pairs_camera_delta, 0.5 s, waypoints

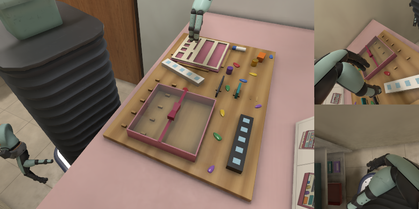R -410 250 738, 89 33 31, -42 85 33, 81, tips 13 -10 103, 18 89 104, 3 90 105. L 110 -201 553, 2 68 74, 36 -69 63, 48, tips 13 -9 105, 18 -70 106, 3 -70 105. Base. Camera 1255, -2 -67 -74

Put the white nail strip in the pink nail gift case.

R: position x=+0 y=+0 z=+0 rotation rx=+0.1 ry=+0.0 rz=+0.0 thumb thumb_x=+0 thumb_y=+0 thumb_z=+0 index index_x=+0 index_y=+0 index_z=+0 middle middle_x=+0 middle_y=+0 middle_z=+0 | L: position x=-25 y=+63 z=+102 rotation rx=+1.0 ry=+17.0 rz=+18.2 grip=+1 thumb thumb_x=+0 thumb_y=+1 thumb_z=+0 index index_x=+0 index_y=+0 index_z=+0 middle middle_x=+0 middle_y=+0 middle_z=+0 | base forward=+0 left=+0 turn_left=+0.0
